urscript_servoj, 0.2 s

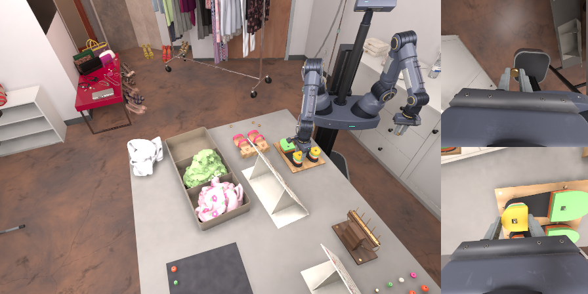R joints -6 40 -20 94 -10 45 58, 497 -276 96, 0 0 -100, -87 -49 0, 55. L joints -69 28 -84 120 10 52 -21, 352 247 205, 0 0 -100, -2 -100 0, 18. Torso joints 557. Base. Camera 1583 -456 1241, -68 -19 -71, -20 98 -7
servoj([-0.1103, 0.6927, -0.3499, 1.6465, -0.1735, 0.7842, 1.0200]) # right
rq_move(127) # right
servoj([-1.1984, 0.4867, -1.4667, 2.0942, 0.1828, 0.9130, -0.3599]) # left
rq_move(212) # left
set_torso([0.557])
set_base([0.000, 0.000, 0.0000])

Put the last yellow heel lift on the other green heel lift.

servoj([-0.1057, 0.7001, -0.3489, 1.6473, -0.1720, 0.7754, 1.0184]) # right
rq_move(149) # right
rq_move(255) # left
set_base([0.000, 0.000, 0.0003])
